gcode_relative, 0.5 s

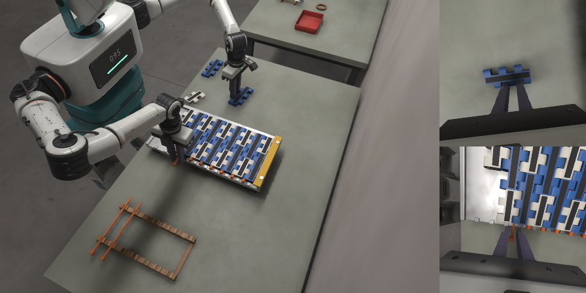R 386 -86 915, 1 0 -100, 100 2 1, 20. L 411 334 865, 0 0 -100, -14 -99 0, 19. Base. Camera 796 -577 1827, -27 53 -80, 90 45 0

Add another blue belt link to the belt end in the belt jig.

T1 G91 G1 X0.2 Y-37.9 Z1.5
T2 G91 G1 X0.0 Y0.0 Z0.0 A0.0 B0.0 C0.0 S0.5
